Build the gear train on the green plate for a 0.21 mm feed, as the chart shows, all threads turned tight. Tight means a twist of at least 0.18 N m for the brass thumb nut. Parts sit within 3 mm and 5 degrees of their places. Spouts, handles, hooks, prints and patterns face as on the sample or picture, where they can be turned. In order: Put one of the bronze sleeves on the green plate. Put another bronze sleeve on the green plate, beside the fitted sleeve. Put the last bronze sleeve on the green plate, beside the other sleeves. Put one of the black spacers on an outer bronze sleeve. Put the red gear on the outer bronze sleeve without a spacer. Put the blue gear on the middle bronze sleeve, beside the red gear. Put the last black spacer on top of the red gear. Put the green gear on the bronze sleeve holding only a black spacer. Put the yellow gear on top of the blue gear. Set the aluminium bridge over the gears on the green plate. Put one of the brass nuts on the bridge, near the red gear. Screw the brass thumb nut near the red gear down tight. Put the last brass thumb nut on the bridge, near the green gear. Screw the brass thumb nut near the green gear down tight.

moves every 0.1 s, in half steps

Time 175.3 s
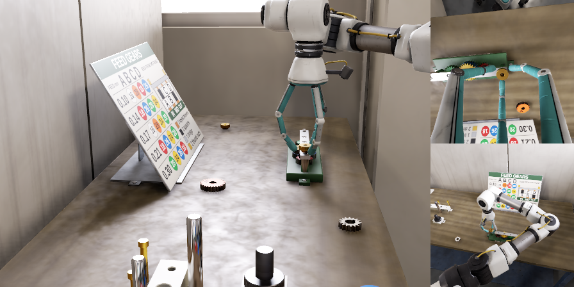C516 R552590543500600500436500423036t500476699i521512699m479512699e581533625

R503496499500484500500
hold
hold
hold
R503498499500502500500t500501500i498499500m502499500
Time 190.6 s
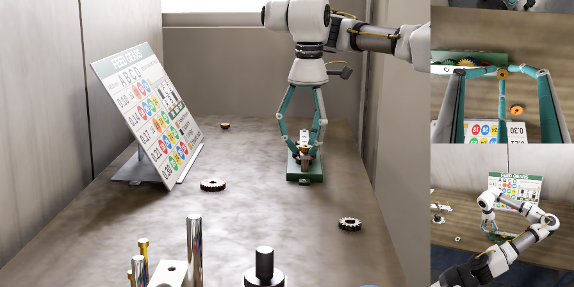C516 R552590543500600500441500419029t500479699i519511699m482510700e581533625

R503498499500512500500t500505500i496498500m505497500
R503496499500524500500t500505500i496498500m501500499
R503496499500540500500t500501500i499499500m503498499
R503498499500576500500t500505498i493497498m508495497
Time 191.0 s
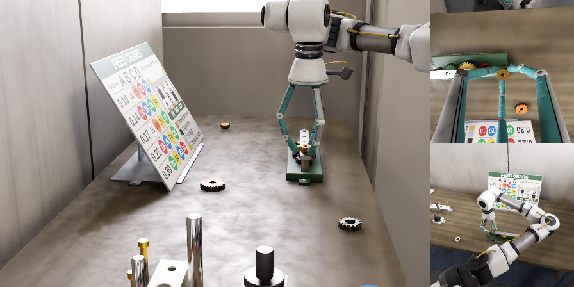C516 R552590543500600500432500427026t500482700i517509700m483511700e581533625

R504498498500610500500t500507497i489495496m512492496
R504498498500636500500m511493496
R504498498500646500500
R503496499500648500500
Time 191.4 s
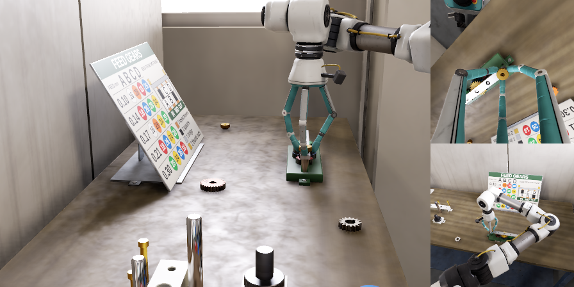C516 R552591543500600500401500490024t500482699i517509699m484510700e581533625

R503496499500648500500t500508498i488495496m511492496
R503496499500648500500t500509497i487495495m512491495
R503498499500648500500t500508497i488496496m511492496
R503498499500648500500t500507498i489497497m509493497
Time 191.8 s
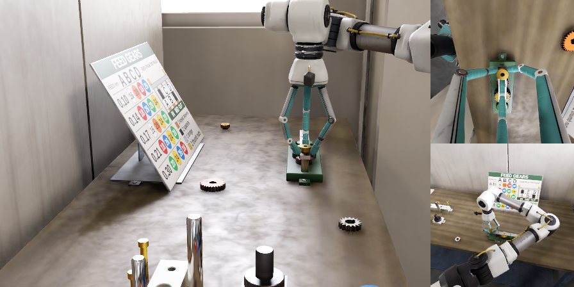C516 R552591543500600500429500570024t500482699i517509699m484509699e581533625

R504496500500648500500
R504496500500648500500
R504496500500648500500
R504496500500648500500t500509497i488496496m511493496e502504504
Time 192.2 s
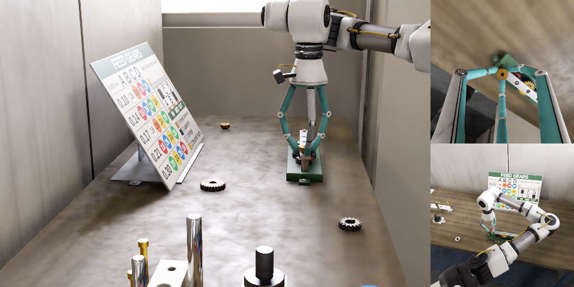C516 R552591543500600500508500600024t500482699i517509699m484509699e581532626

R504498500500648500500t500510497i487495496m512492496
R504496500500648500500t500511496i485495495m513492495
R504496500500648500500t500511497
R504496500501648498500
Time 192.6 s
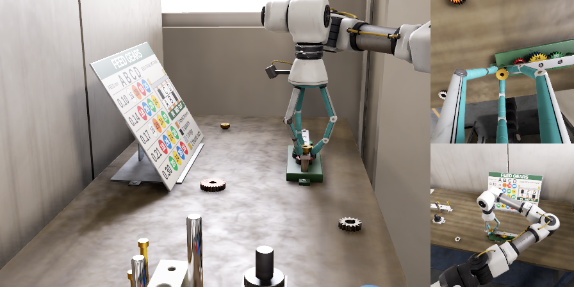C516 R551591543500600500582500557023t500482699i516508699m484508699e581533626

R506496499501648498500m514492495
R504496498500648500500
R504496498500648500500
R506496499500648500500
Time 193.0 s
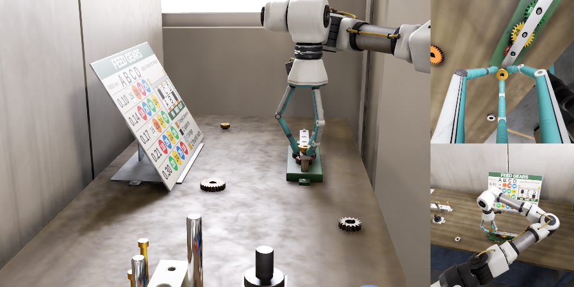C516 R551591543500600500596500473023t500482699i516509699m484509699e581533625

R506496499500648500500
R503496499500648500500
R503496499500648500500
R503496499500648500500
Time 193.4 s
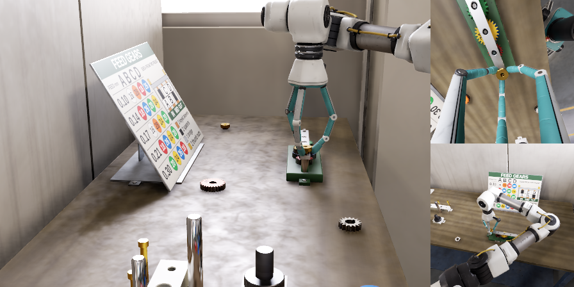C516 R552591543500600500541500409023t500482699i516509699m483509699e582532626

R504498498500640500500
R504498498500600500500
Rt500508497i489495496m512493496
R503496499t500507498i491496497m510494497
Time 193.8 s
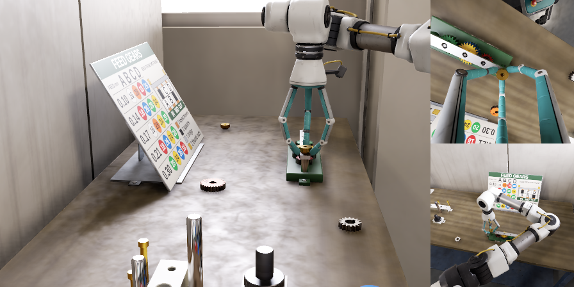C516 R552591543500600500478500403023t500482699i516509699m483509699e582532626

hold
hold
R504496498500498500500t500503499i495498498m505497498
R504496498500494500500t500500499i499500500m500499500
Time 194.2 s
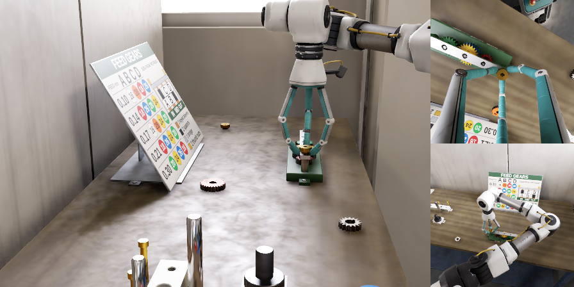C516 R552591543500600500477500403025t500482699i516510699m483509700e582532626

R504496498500486500500t500499500i501500500m499500500e502504504
R503496499500470500500t500499500i501501500m499501500
R503498499500432500500t500498500i502501500m499501500
R503498499500392500500t500497500i503501500m498502500
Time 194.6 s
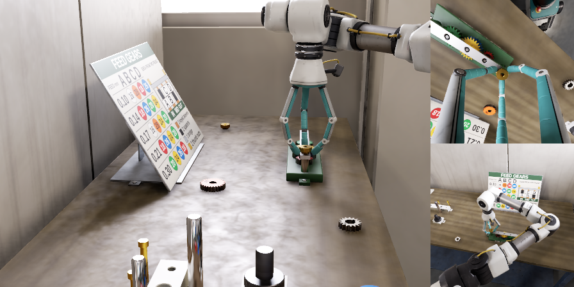C516 R552591543500600500502500400029t500479699i518511699m481510700e581533625

R503498499500364500500t500496500i503502500m497502500
R503498499500356500500
R503498499500354500500i502501500
R503498499500352500500
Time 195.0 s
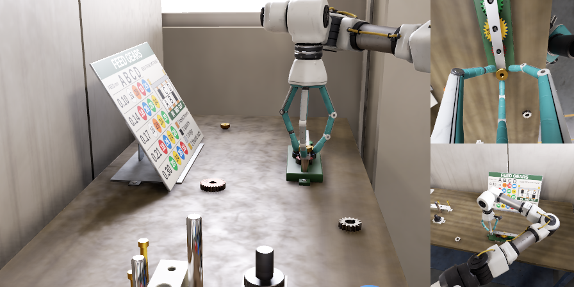C516 R552591543501600500576499435036t500476699i521512699m478512700e581532625

R503496499499352502500t500499500
R503496499499352502500
R504496498501352503500
R504498498502352501500
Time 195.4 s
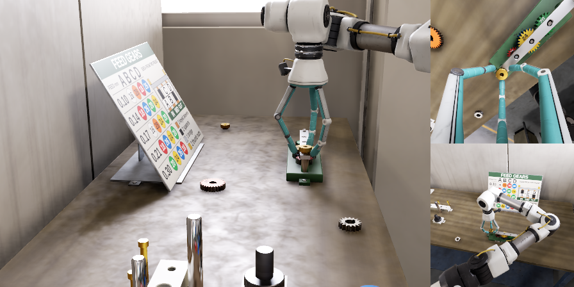C516 R552591543500600500598500518037t500475699i521512699m478512700e581532625

R504498498502352501500
R503498499500354500500e506500506
R503496499500354500500
R503496499499352502500
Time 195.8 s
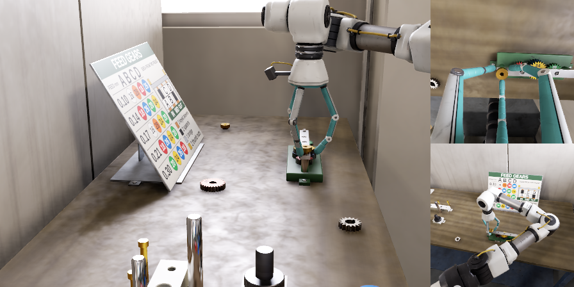C516 R552591543500600501550500587037t500475699i521512699m478512700e581533625

R503498499500352500500
R503498499500352500500
R503498499500352500500
R504496498500352500500
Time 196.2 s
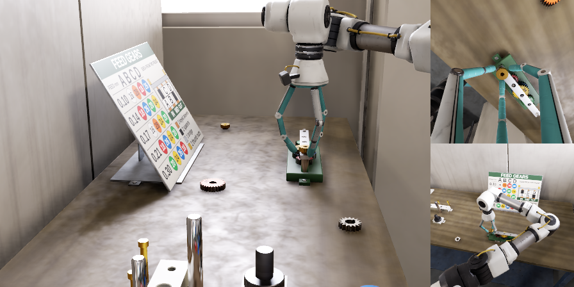C516 R552591543500600500465500594037t500475699i521512699m478512700e581532625

R503496499500352500500
R503496499500362500500m502503499e504502505
R500498500499402502500
R497498501499448502500m505511500
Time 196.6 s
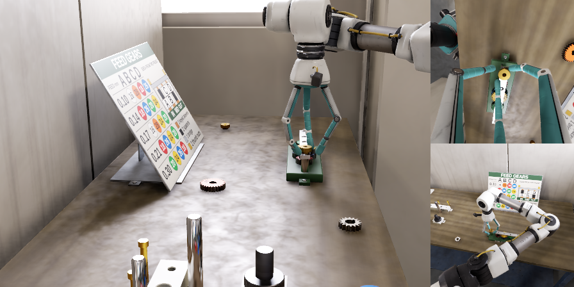C516 R552591543500600500411500546036t500475699i521512699m476505699e581533625

Rt500500501m506515501
Rm501503500
Rm499499500
hold
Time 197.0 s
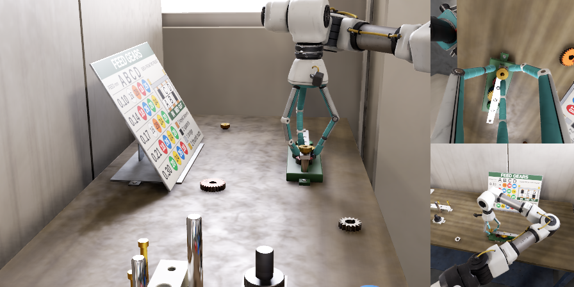C516 R552591543500600500410500543037t500475700i521512699m479514699e582533626

Rm499499500
Rt500506499i496498500m503497500
R503498499500502500500
R503498499500506500500t500506500
R503498499500510500500t500504500i496498500m503498500
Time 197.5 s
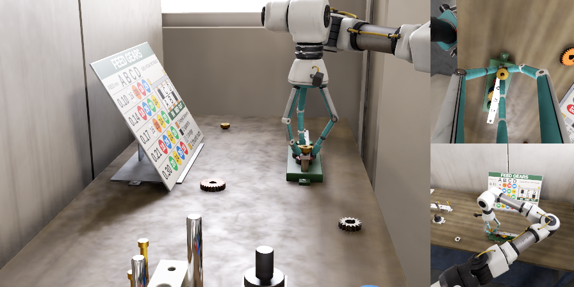C516 R552591543500600500410500544028t500480699i518510699m482511699e582533626

R503498499500518500500t500499500m503498500
R503498499500528500500i501500500m503498500
R503498499500556500500t500502500i499500500m501500500
R504498498500590500500t500507498i493497498m505497498
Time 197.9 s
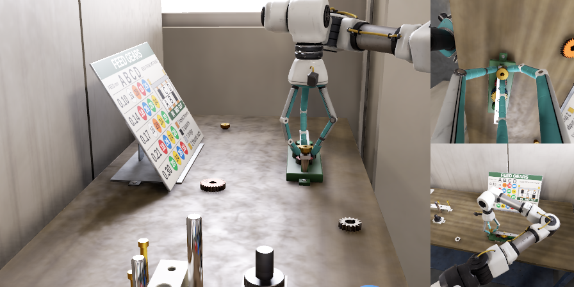C516 R552591543500600500419500558027t500480699i518510700m484510699e582533626

R504498498500620500500t500510498i489494497m509494497
R504498498500634500500t500507498i491495497m507494497
R503496499500638500500t500508498i490494497m508493497
R503496499500638500500
